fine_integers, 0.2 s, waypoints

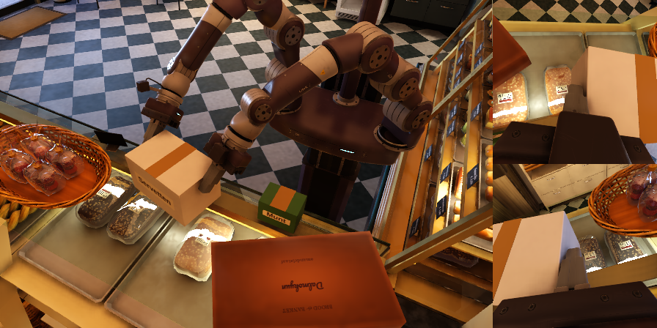R 512 -394 110, 81 -2 -59, -10 -99 -10, 0. L 563 -184 114, 56 -30 -77, -32 -94 13, 0. Camera 988 123 724, -63 -30 -72, -45 89 2
51205,-39440,11000,-27563,2092,-13994,0,56264,-18409,11377,27288,-3883,9272,0

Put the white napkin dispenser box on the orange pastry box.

51492,-38822,12574,-27402,1746,-14015,22,55973,-18575,12971,27253,-3729,9314,0
